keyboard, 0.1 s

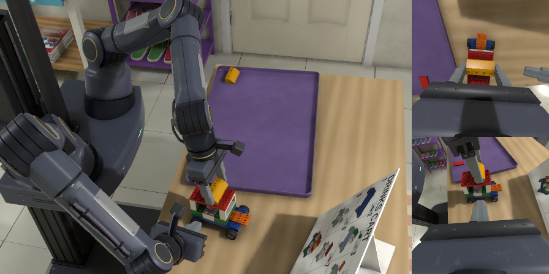R -91 973 688, 33 57 75, 91 0 -40, 0. L -44 970 795, 16 98 -8, -42 0 -91, 63. Base. Camera 1093, -5 71 71, 100 7 0

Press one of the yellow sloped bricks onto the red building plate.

L> d1 f2 x10
